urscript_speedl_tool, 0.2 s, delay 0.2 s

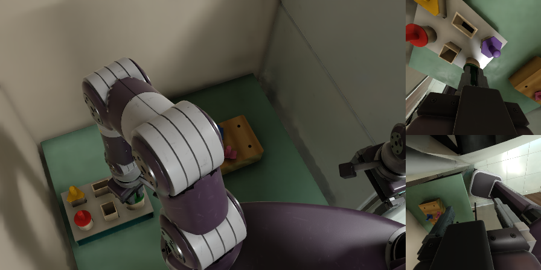R 381 862 343, 0 100 0, 35 0 -94, 94. L -116 1062 400, 0 100 0, 67 0 75, 16. Base. Camera 1175, 5 88 47, 100 -5 0

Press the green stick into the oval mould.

speedl(in_tool([0.001, 0.002, 0.000, 0.00, 0.00, 0.00]), a=5) # right
rq_move(0) # right
speedl(in_tool([0.001, 0.001, 0.033, 0.00, 0.00, 0.00]), a=5) # left
rq_move(211) # left
set_base([0.000, 0.000, 0.00])
